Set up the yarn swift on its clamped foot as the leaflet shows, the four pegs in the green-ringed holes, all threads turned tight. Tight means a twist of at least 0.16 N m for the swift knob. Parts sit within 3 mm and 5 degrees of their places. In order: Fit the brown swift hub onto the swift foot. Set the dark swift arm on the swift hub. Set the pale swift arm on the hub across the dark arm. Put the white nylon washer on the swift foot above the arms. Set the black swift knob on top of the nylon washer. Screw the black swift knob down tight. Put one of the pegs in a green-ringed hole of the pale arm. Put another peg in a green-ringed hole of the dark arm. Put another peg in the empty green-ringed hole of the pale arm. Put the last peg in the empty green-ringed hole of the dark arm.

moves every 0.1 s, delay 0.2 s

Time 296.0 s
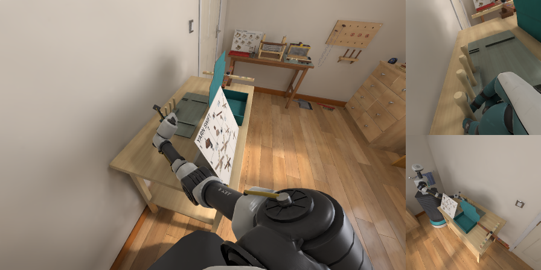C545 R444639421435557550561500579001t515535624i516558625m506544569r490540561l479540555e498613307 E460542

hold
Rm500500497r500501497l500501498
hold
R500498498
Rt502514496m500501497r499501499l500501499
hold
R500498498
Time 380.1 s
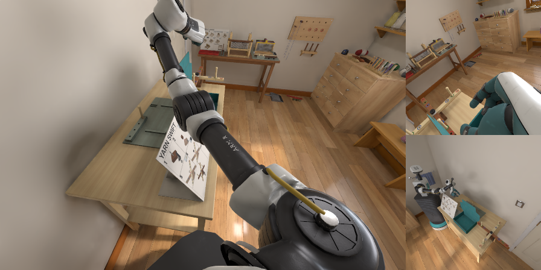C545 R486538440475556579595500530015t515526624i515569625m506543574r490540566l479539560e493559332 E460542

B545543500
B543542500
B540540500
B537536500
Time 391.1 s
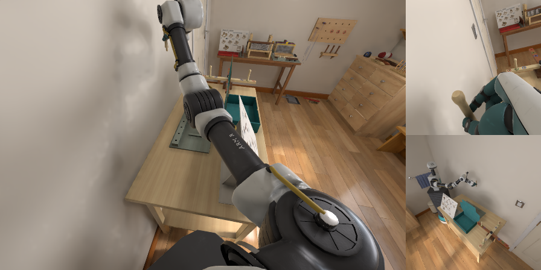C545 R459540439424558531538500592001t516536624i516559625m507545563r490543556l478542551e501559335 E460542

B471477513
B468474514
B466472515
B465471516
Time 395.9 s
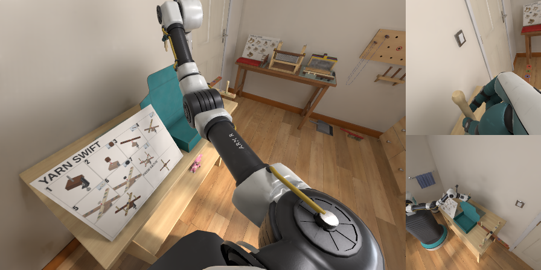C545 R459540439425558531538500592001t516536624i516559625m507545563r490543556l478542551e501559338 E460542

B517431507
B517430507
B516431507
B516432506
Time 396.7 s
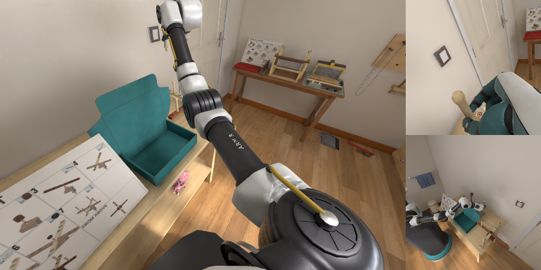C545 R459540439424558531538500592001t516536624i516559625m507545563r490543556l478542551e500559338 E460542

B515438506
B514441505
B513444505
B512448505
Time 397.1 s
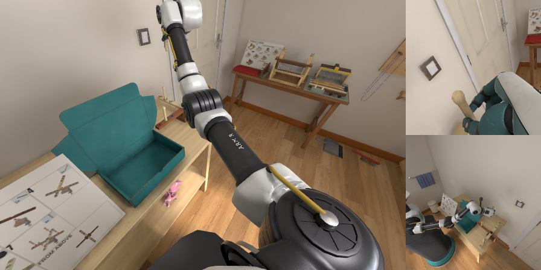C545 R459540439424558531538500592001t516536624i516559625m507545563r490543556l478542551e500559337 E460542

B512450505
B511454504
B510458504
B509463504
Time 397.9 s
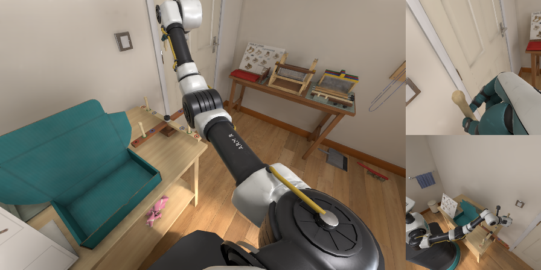C545 R458540439424558531538500592001t516536624i516559625m507545563r490543556l478542551e499559336 E460542

B504485502
B502490501
B501495500
hold
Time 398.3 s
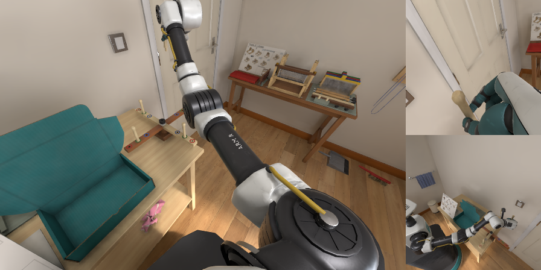C545 R458540439424558531538500592001t516536624i516559625m507545563r490543556l478542551e498559335 E460542

hold
hold
hold
R502501499
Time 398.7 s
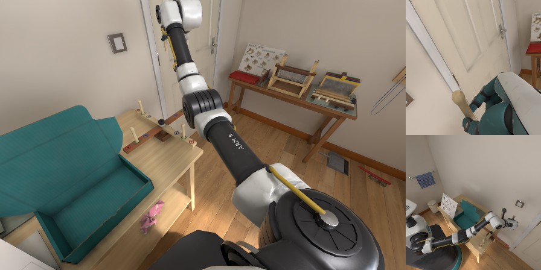C545 R458540439424558531538500592001t516536624i516559625m507545563r490543556l478542551e498559335 E460542

R505512497500499500500
R508526496
R512540496500498500500
R514547496500497500500
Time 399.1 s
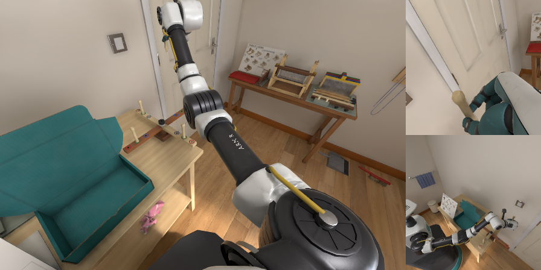C545 R460543439424558531538500593001t516536624i516559625m507545563r490543556l478542551e501565335 E460542

R516550495500497500500
R516551495500497500500
R516551495500497500500
R516551495501497500500
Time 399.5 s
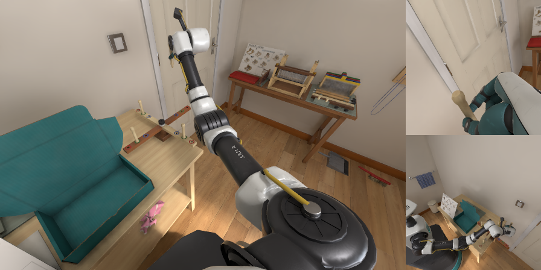C545 R465563438423558528535500594001t516536624i516559625m507545563r490543556l478542551e510582334 E460542

R516551495501497500500
R516551495500497500500
R516550496500497501500
R516550496500497501500
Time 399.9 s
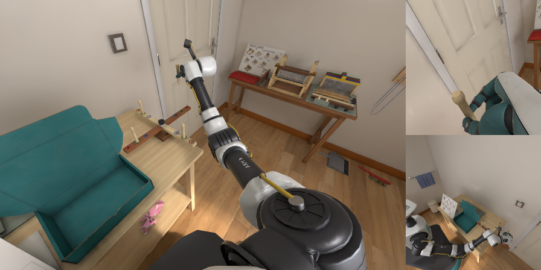C545 R472584436422558526531499595001t516536624i516559625m507545563r490543556l478542551e522596329 E460542

R516551495500497500500
R516549495500497500500
R514545496500498500500
R511535497500498500500
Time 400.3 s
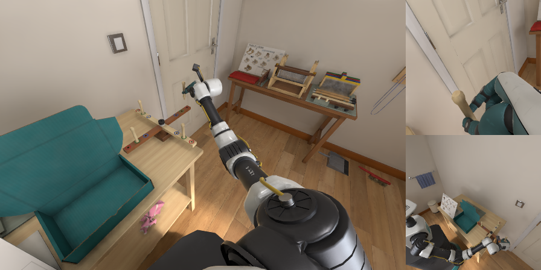C545 R478606435421557522527500596001t516536624i516559625m507545563r490543556l478542551e531604324 E460542

R506520497
hold
hold
hold
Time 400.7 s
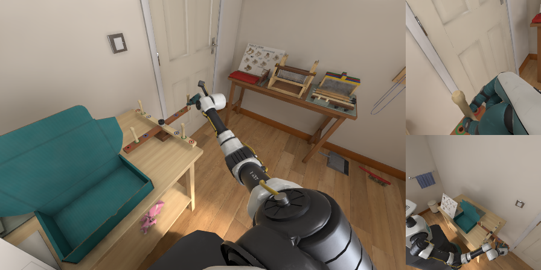C545 R482619434420557520525500597001t516536624i516559625m507545563r490543556l478542551e534606322 E460542

hold
hold
R500498499
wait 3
R491498500
R483498502
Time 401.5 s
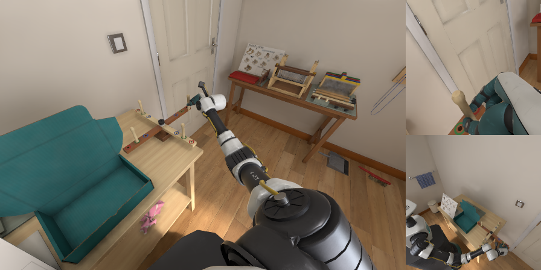C545 R482619434421557520525500597001t516536624i516559625m507545563r490543556l478542551e534606323 E460542

R475499504
R474500505501501499500
R480504503
R489508500
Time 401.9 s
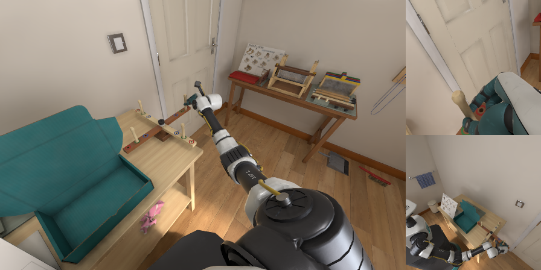C545 R475619436420557520525500597001t516536624i516559625m507545563r490543556l478542551e525604324 E460542

R497510499
R500510498
R500508498
R499507498
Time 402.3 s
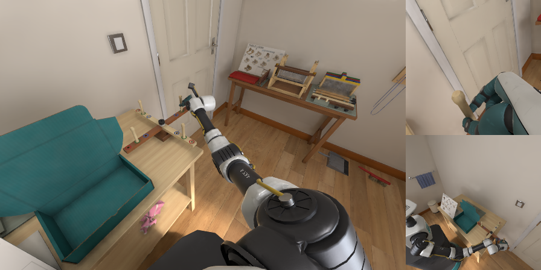C545 R471623437421558521525499597001t516536624i516559625m507545563r490543556l478542551e522604324 E460542

hold
hold
R500498498
hold
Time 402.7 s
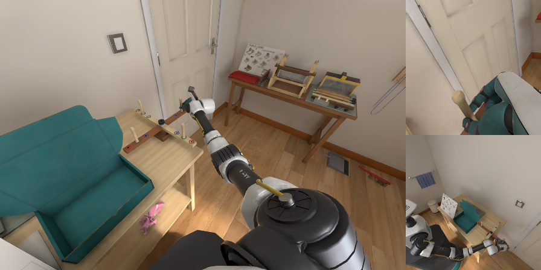C545 R471626437421558521525499597001t516536624i516559625m507545563r490543556l478542551e521604324 E460542

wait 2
Rt501509497i501491497
Rt500503499i500497499
Rt500499500i500501500
Rt500497500i500503500
Rt500495500i500505500
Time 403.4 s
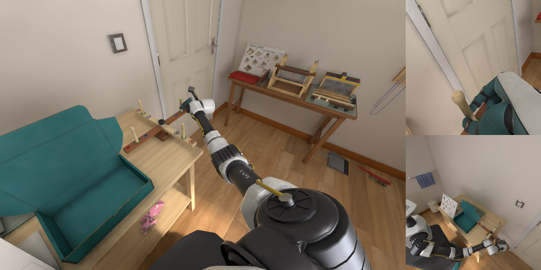C545 R471626437421558521525499597002t515535624i516560625m507545563r490543556l478542551e521604324 E460542

Rt500492500i500507500m500499505r500498503l500499504
Rt500494500i500504500m500499504r500499503l500499503
Rm500500506r500498506l501498506
R502497498i499500501m500500506r500499503l500499503
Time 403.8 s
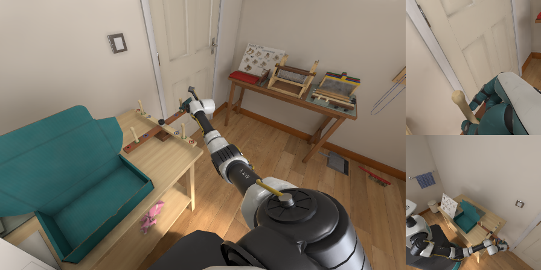C545 R471626437421558521525499597012t515528624i516566625m507544565r490542558l478541553e521604324 E460542

R511495496m500500503l500500503
R521492492t500493500i500507500m500500502r500500502l500500502
R532487485t500493501i500507500m500500502
R538482477r500500502
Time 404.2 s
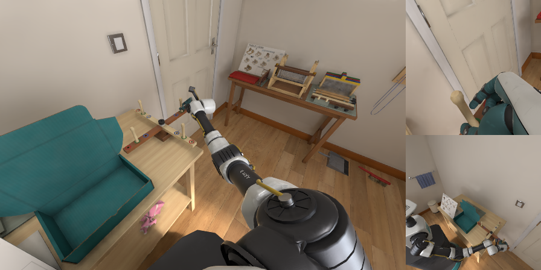C545 R473625436421558521525499597014t515526624i515568626m507544571r490541562l478540557e526606323 E460542

R539478468m500500503r500500502l501500501
R536477463t500499500r500500502
R531478464
R525482470r500499501
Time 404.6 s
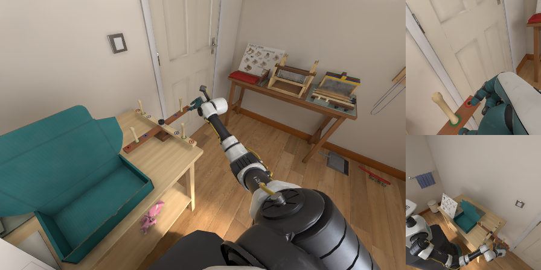C545 R488619427421558522526499597024t515520625i515574626m507543574r490541564l478539559e549610316 E460542

R514488481
hold
hold
R499498499500499500500
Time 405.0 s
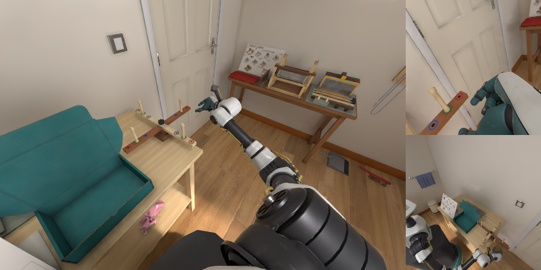C545 R496613417421558522526499597025t515519625i515574626m507543575r490540566l479539559e564606312 E460542

R500498499
hold
hold
hold
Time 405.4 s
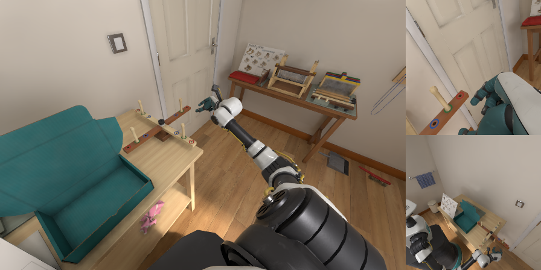C545 R496613417421558521525499597025t515519625i515574626m507543575r490540566l479539559e564606312 E460542

hold
hold
hold
hold
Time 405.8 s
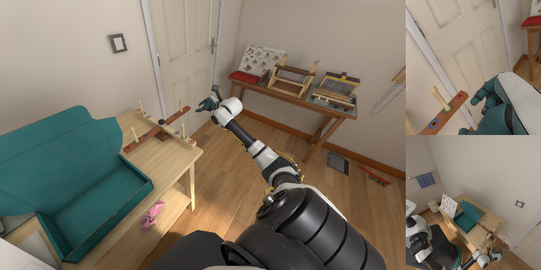C545 R496613417421558521525499597025t515519625i515574626m507543575r490540566l479539559e564606312 E460542

hold
hold
hold
hold
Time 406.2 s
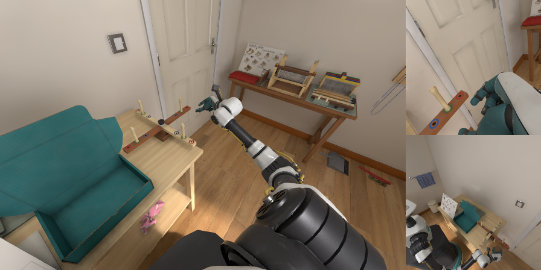C545 R496613417421558521525499597025t515519625i515574626m507543575r490540566l479539559e564606312 E460542

done
